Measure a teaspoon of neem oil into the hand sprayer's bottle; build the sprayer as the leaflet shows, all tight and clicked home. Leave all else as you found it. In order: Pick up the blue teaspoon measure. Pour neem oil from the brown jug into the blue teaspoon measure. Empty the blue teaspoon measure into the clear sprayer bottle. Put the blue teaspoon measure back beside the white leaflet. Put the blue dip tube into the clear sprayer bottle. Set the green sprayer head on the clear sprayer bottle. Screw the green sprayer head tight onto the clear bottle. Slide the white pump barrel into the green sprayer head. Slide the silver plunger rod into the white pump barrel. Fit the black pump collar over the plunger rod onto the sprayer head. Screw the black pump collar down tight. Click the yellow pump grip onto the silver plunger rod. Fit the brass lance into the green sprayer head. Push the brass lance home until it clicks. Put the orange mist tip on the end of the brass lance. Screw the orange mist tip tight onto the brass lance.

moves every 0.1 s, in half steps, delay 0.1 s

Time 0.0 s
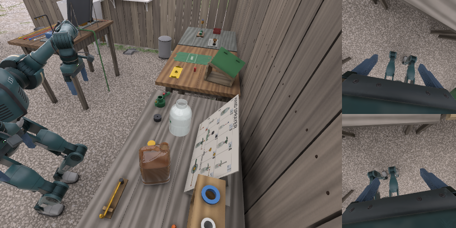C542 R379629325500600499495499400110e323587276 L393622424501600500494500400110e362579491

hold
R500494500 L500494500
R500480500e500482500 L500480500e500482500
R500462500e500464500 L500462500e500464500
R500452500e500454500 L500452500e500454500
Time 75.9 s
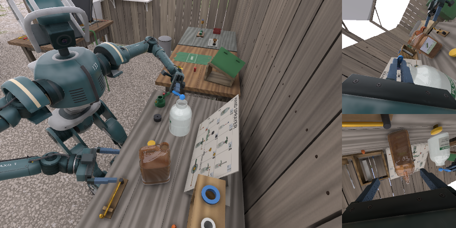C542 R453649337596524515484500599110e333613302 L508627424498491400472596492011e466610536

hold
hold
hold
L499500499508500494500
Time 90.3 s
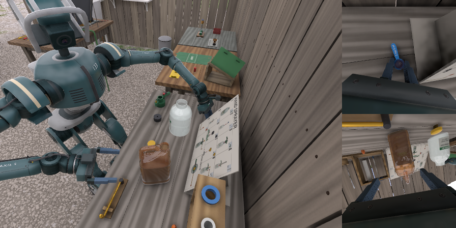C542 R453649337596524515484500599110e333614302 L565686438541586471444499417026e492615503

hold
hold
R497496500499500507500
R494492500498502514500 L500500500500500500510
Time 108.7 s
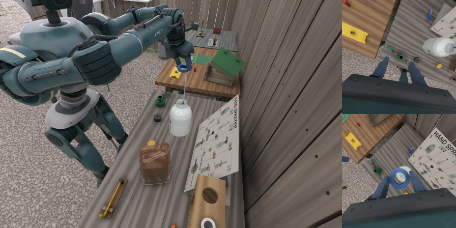C542 R514589422529591531572500431054e458548342 L498606485518598499496500400054e444570543

hold
hold
R499508499e499496499
R499518499
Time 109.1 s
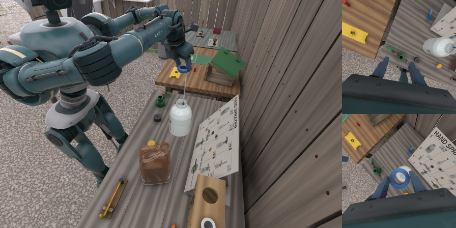C542 R514590422529591531572500431054e458549342 L498606485518598499496500400054e444570543

R500534500
R500550500
R500562500
R499572499
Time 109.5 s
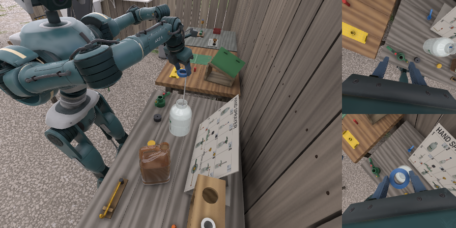C542 R514596422529591531572500431054e458551341 L498606485518598499496500400054e444570543

R499574499e507530495
R499574499e507528498
R500572500e507528501
R500570500
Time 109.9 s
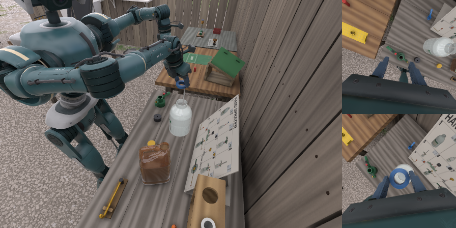C542 R514611422529591531572500431054e460557340 L498606485518598499496500400054e444570543

R503562497
R503556494
R507542493
R507532493
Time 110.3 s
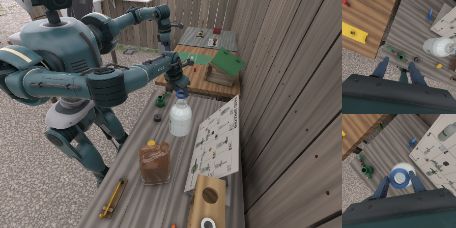C542 R515625421529591531572500431054e461564340 L498606485518598499496500400054e444570543

R505522494
R503514497
R501506499
hold
